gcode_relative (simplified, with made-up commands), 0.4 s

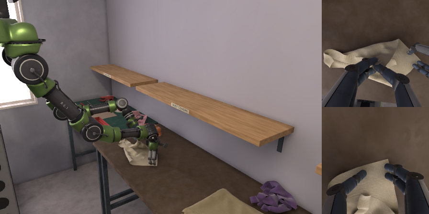R 673 -176 797, 0 0 -100, -72 -69 0, 40, tips 0 -29 145, 12 28 146, -12 28 146. L 647 -21 892, 26 2 -97, 6 -100 0, 0, tips 0 4 145, 12 -3 148, -12 -3 146. Base. Camera -34 -1310 1607, 52 78 -33, 83 -56 0

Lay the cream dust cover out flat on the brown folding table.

T1 G91 G1 X0.4 Y0.5 Z-0.2 A0.0 B0.0 C0.0 S19.9
T1 M100 (thumb) 0.0 6.0 0.3
T1 M100 (index) 0.0 -4.9 0.1
T1 M100 (middle) 0.0 -5.0 0.2
